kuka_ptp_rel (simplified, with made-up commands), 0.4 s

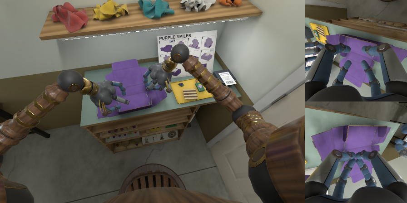R joints 50 46 -76 117 64 -90 -2, 618 -54 1011, 12 48 -87, 52 71 47, 10, tips 0 -16 177, 13 -2 176, 0 14 177, -14 -2 176. L joints 69 56 -93 136 64 -81 29, 528 113 1027, 22 -46 -86, -78 45 -44, 55, tips 0 37 179, 38 0 179, 0 -37 179, -38 0 179. Torso joints 412. Base. Head -7 57. Camera 105 -8 1643, 53 -7 -84, -13 -99 0

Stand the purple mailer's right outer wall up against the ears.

R: PTP_REL {A1 -10.35, A2 0.89, A3 -6.07, A4 -1.08, A5 -17.49, A6 1.99, A7 9.77}
R: GRIP(0.0)
R: SET_thumb({thumb_x 0.0, thumb_y 10.9, thumb_z -5.6})
R: SET_index({index_x -14.2, index_y 0.3, index_z -8.8})
R: SET_middle({middle_x -0.4, middle_y -14.5, middle_z -8.7})
R: SET_ring({ring_x 14.3, ring_y 0.8, ring_z -8.8})
L: PTP_REL {A1 12.12, A2 -3.63, A3 3.97, A4 -13.08, A5 19.93, A6 5.32, A7 -17.06}
L: GRIP(55.4)
